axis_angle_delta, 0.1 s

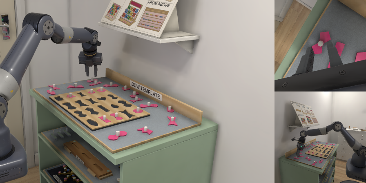R 651 312 54, 22 26 -94, 76 -65 0, 30. Base. Camera -185 -1150 568, 58 74 -34, 80 -60 5

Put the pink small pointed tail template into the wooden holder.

position: 0.2 0.3 -0.2; rotation: 0.07 -0.16 0.99 0.9
base: 0.0 0.0 0.0
